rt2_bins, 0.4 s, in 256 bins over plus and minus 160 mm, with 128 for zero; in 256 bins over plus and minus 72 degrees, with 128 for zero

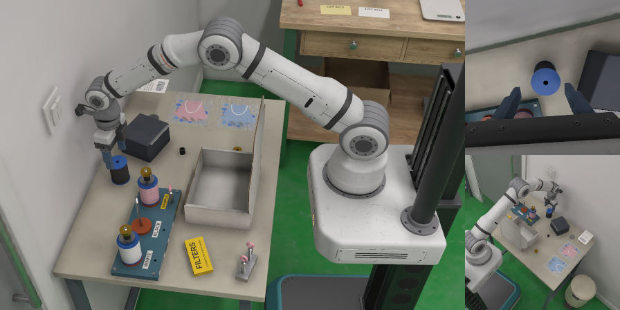R 717 -118 103, -1 1 -100, -24 -97 0, 72. Base. Camera 361 985 1182, 1 -72 -70, -100 -2 0

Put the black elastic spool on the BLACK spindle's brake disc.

0 130 124 123 128 128 128 87 128 128 128
